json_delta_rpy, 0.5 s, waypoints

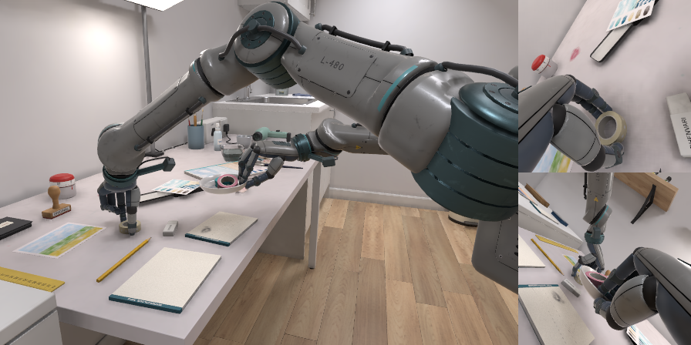R 583 264 102, 13 57 -81, 11 80 58, 0, tips 15 42 121, 20 57 121, 3 54 123, -12 58 119, -28 54 107. L 632 519 15, -1 0 -100, -99 -14 1, 42, tips 15 -18 122, 24 -74 123, 6 -75 123, -8 -31 78, -18 -32 70. Camera -156 503 340, 91 -33 -27, -34 -94 1

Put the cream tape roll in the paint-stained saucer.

{"right": {"position": {"x": -0.4, "y": 0.4, "z": 0.5}, "rotation": {"roll": 0.2, "pitch": -0.1, "yaw": 0.0}, "thumb": {"thumb_x": 2.0, "thumb_y": 21.0, "thumb_z": -11.0}, "index": {"index_x": -0.4, "index_y": -10.5, "index_z": -3.2}, "middle": {"middle_x": 1.0, "middle_y": -8.3, "middle_z": -4.0}, "ring": {"ring_x": 0.0, "ring_y": -1.0, "ring_z": 0.0}, "little": {"little_x": 0.2, "little_y": 0.4, "little_z": 0.3}}, "left": {"position": {"x": -0.3, "y": 0.8, "z": 0.2}, "rotation": {"roll": 0.0, "pitch": -0.2, "yaw": -0.2}, "grip": 0.26, "thumb": {"thumb_x": 0.9, "thumb_y": -9.4, "thumb_z": -1.9}, "index": {"index_x": -0.7, "index_y": 6.6, "index_z": -0.8}, "middle": {"middle_x": 0.1, "middle_y": 6.4, "middle_z": -1.7}, "ring": {"ring_x": 0.0, "ring_y": 1.0, "ring_z": -4.0}, "little": {"little_x": 2.3, "little_y": 1.2, "little_z": -4.5}}}
